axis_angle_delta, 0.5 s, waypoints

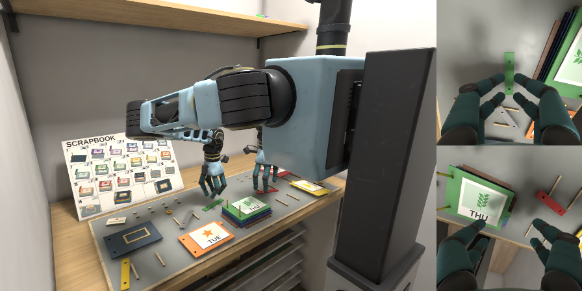R 298 -83 113, 0 -1 -100, 39 -92 0, 75, tips 19 -45 131, 19 46 131, -19 45 131, -19 -45 131. L 427 66 65, 0 0 -100, -97 -23 0, 13, tips 19 15 131, 19 -15 131, -19 -15 131, -19 15 131. Base. Camera -256 520 501, 78 -55 -29, -58 -81 -1

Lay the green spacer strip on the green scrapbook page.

right position: 0.0 0.2 0.0; rotation: 0.86 0.17 -0.49 0.2; gripper: 7.5; thumb: 0.0 0.0 0.0; middle: 0.0 0.0 0.0; ring: 0.0 0.0 0.0
left position: 0.1 0.1 -4.2; rotation: -0.74 -0.67 -0.03 0.3; gripper: 1.3; thumb: 0.0 0.0 0.0; index: 0.0 0.0 0.0; middle: 0.0 -0.1 0.0; ring: 0.0 0.0 0.0
base: 0.0 0.0 0.0
